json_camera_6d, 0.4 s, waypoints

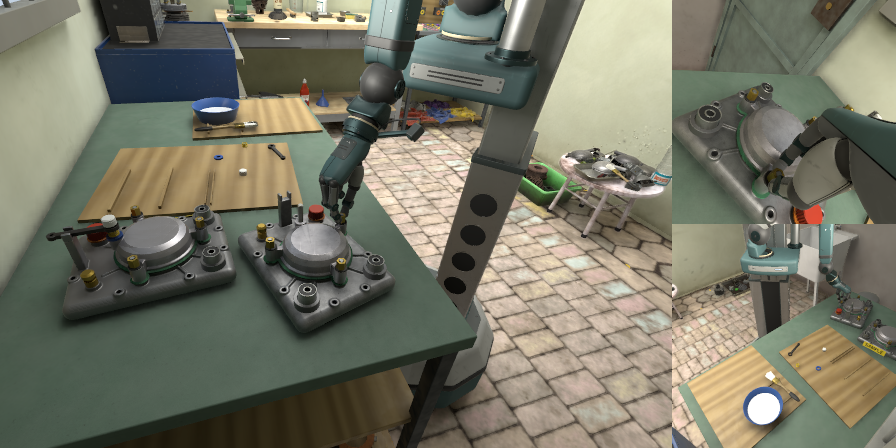R 10 -17 652, 1 85 53, -72 38 -59, 0, tips 11 37 123, 17 57 125, 6 45 63. Base. Camera 1251, 6 -81 -59
{"arm": {"position": [0.010, -0.017, 0.652], "rotation": [0.698, 0.377, -0.609, -0.716, 0.378, -0.587], "gripper": 0.000, "thumb": [0.011, 0.037, 0.123], "index": [0.017, 0.057, 0.125], "middle": [0.006, 0.045, 0.063]}, "base": [0.000, 0.000, 0.000]}

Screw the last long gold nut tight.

{"arm": {"position": [0.009, -0.019, 0.654], "rotation": [0.456, 0.268, -0.849, -0.886, 0.229, -0.403], "gripper": 0.000, "thumb": [0.024, 0.073, 0.104], "index": [0.024, 0.022, 0.104], "middle": [0.006, 0.045, 0.063]}, "base": [0.000, 0.000, 0.000]}
